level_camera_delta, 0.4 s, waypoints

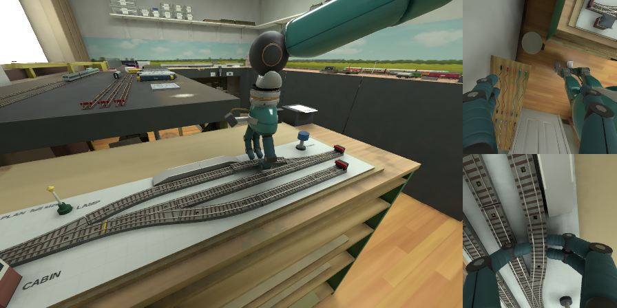R 68 228 360, 0 100 1, -25 -1 97, 20, tips 0 -21 130, 12 17 131, -12 17 131. L -388 -87 -228, 0 100 0, 79 0 61, 126, tips 0 75 145, 12 -74 147, -12 -74 147. Base. Head -43 30. Camera 255, 0 49 87, 100 0 0

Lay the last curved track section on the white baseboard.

R501506500500500500502t500498500i500502500m500502500 L500500500 B500500500 E501500
